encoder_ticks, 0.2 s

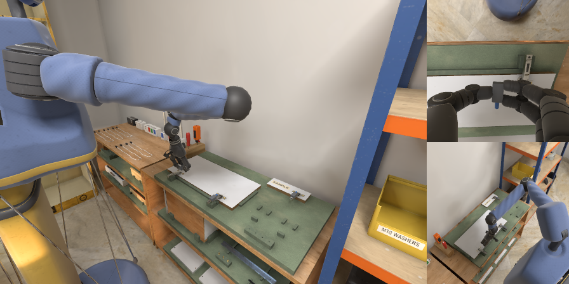R joints 79 28 -108 122 -72 -32 84, 570 -38 124, 20 7 -98, -14 99 4, 13, tips 0 -19 157, 15 17 159, -15 17 159. Torso joints 850. Base. Camera 134 -1008 751, 51 76 -40, 83 -56 -1
2946,2368,821,3440,1231,1680,3001,13,0,-19,157,15,17,159,-15,17,159,850,0,0,2048

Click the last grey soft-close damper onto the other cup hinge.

2959,2284,813,3382,1208,1803,2999,0,0,3,143,15,-3,149,-15,-1,149,849,0,0,2048
